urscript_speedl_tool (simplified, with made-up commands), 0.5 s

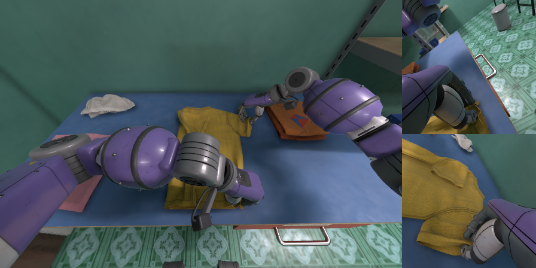R 194 384 415, -1 100 1, -85 -1 52, 13, tips 15 35 123, 21 61 125, 4 64 124, -13 61 122. L 99 385 102, 0 100 0, -100 0 -4, 10, tips 16 -36 123, 21 -61 125, 4 -63 125, -13 -60 122. Base. Head 0 49. Camera 1179, 0 75 66, 100 0 0

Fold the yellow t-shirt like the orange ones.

right: speedl(in_tool([0.001, 0.002, 0.000, 0.00, 0.00, 0.00]), a=5)
right: rq_move(255)
right: set_thumb([0.010, 0.062, -0.034])
right: set_index([-0.001, -0.040, -0.018])
right: set_middle([0.000, -0.021, -0.008])
right: set_ring([0.000, -0.005, 0.000])
left: speedl(in_tool([0.000, 0.002, 0.000, 0.00, 0.00, 0.00]), a=5)
left: rq_move(255)
left: set_thumb([0.009, -0.063, -0.036])
left: set_index([-0.001, 0.039, -0.017])
left: set_middle([0.002, 0.020, -0.008])
left: set_ring([0.000, 0.002, 0.000])
set_base([0.000, 0.000, 0.000])
set_head([0.00, 0.00])
